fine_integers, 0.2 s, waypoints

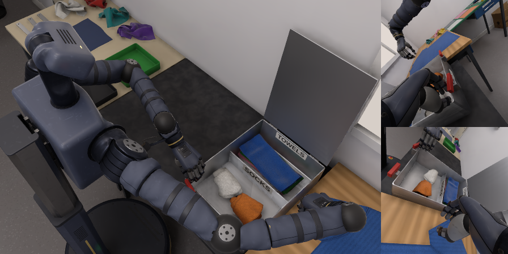R 416 -646 1013, 4 -9 -100, 33 94 -7, 24, tips 15 27 124, 21 67 125, 4 66 125, -13 67 122, -27 69 109. L 274 -258 945, 0 -18 -98, 2 98 -18, 11, tips 15 -34 124, 21 -60 125, 4 -60 125, -12 -61 122, -28 -63 110. Base. Camera -146 -738 2062, 41 45 -79, 73 -68 -1
41630,-64585,101291,5132,30412,-1208,2422,1480,2712,12436,2093,6663,12536,403,6606,12501,-1254,6687,12187,-2746,6924,10920,27397,-25842,94515,-343,-31279,2759,1130,1525,-3382,12385,2089,-6005,12510,396,-6020,12492,-1218,-6125,12160,-2789,-6312,10963,0,0,0

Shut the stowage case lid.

41606,-64594,101298,5132,30412,-1215,2407,1483,2720,12436,2091,6640,12536,400,6603,12504,-1251,6640,12185,-2747,6938,10921,27130,-25715,94567,-351,-31269,2769,1130,1532,-3371,12388,2101,-6015,12583,397,-5949,12529,-1220,-6120,12162,-2784,-6308,10965,18,-1,-1
